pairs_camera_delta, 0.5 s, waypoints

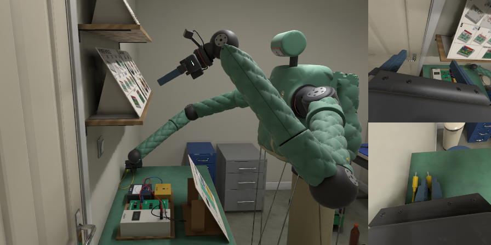R -359 332 2043, -20 54 82, 96 -6 27, 12. L -57 -140 932, -85 46 26, 15 -26 95, 110. Base. Camera 793, 0 -98 -22

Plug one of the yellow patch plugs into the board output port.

R: position x=+81 y=-108 z=-110 rotation rx=-20.8 ry=+7.5 rz=-3.0 grip=-12 | L: position x=+1 y=+0 z=+0 | base forward=+0 left=+0 turn_left=+0.0
